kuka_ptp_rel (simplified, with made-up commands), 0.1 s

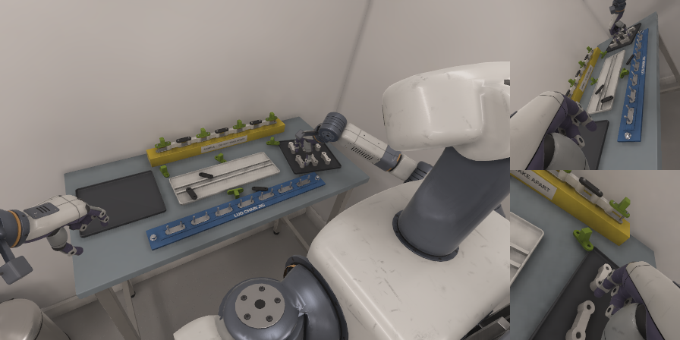R joints 40 47 -38 103 35 -80 46, 599 -296 41, -1 0 -100, 99 -17 -1, 45, tips 15 6 125, 15 87 125, 7 44 74, -10 41 66, -21 39 60. L joints 75 99 -72 105 138 -64 -63, 420 410 201, 13 -22 -97, -49 84 -26, 34, tips 15 -13 124, 15 -80 125, 7 -43 74, -10 -40 66, -22 -39 60. Torso joints 681. Base. Camera -21 321 712, 62 -41 -67, -49 -87 8

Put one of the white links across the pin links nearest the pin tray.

R: PTP_REL {A1 -0.49, A2 -0.10, A3 -0.14, A4 -0.24, A5 -0.41, A6 0.58, A7 0.11}
R: GRIP(44.7)
L: PTP_REL {A1 -0.01, A2 -0.05, A3 -0.01, A4 -0.07, A5 0.00, A6 -0.01, A7 -0.02}
L: GRIP(34.5)
